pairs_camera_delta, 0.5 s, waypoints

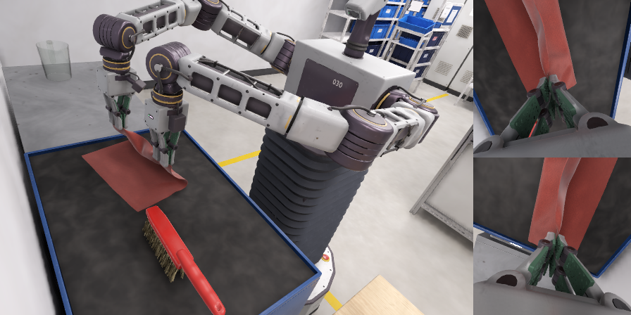R -329 -104 816, -19 82 55, -66 30 -68, 3. L -179 -5 719, -20 81 55, 66 -31 69, 3. Camera 1512, 16 -80 -58

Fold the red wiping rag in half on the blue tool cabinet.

R: position x=-56 y=+69 z=-13 rotation rx=-2.6 ry=-2.1 rz=+1.9 grip=+3 | L: position x=-55 y=+70 z=-14 rotation rx=-2.6 ry=-1.9 rz=+2.2 grip=+3
